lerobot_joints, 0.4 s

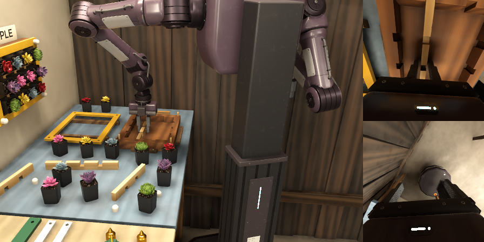R joints -29 6 10 141 24 -114 41, 278 -303 972, 0 0 -100, -93 -36 0, 110. L joints 77 64 -122 111 -49 -20 -68, 328 290 824, 0 0 -100, -34 -94 0, 26. Torso joints 830. Base. Camera -934 472 1411, 89 -24 -40, -26 -97 2
{"right_j1.pos": -28.7, "right_j2.pos": 6.1, "right_j3.pos": 9.7, "right_j4.pos": 140.5, "right_j5.pos": 24.1, "right_j6.pos": -114.5, "right_j7.pos": 41.0, "right_grip.pos": 100, "left_j1.pos": 76.7, "left_j2.pos": 63.7, "left_j3.pos": -122.3, "left_j4.pos": 111.0, "left_j5.pos": -49.2, "left_j6.pos": -20.1, "left_j7.pos": -68.5, "left_grip.pos": 24, "t1.pos": 829.9, "forward.pos": 0.0, "left.pos": 0.0, "turn_left.pos": 0.0}

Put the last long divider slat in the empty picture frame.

{"right_j1.pos": -28.8, "right_j2.pos": 6.1, "right_j3.pos": 9.7, "right_j4.pos": 140.6, "right_j5.pos": 24.1, "right_j6.pos": -114.4, "right_j7.pos": 40.9, "right_grip.pos": 100, "left_j1.pos": 78.6, "left_j2.pos": 65.7, "left_j3.pos": -121.5, "left_j4.pos": 113.6, "left_j5.pos": -51.9, "left_j6.pos": -20.1, "left_j7.pos": -67.4, "left_grip.pos": 24, "t1.pos": 830.0, "forward.pos": -0.1, "left.pos": 0.0, "turn_left.pos": 0.0}
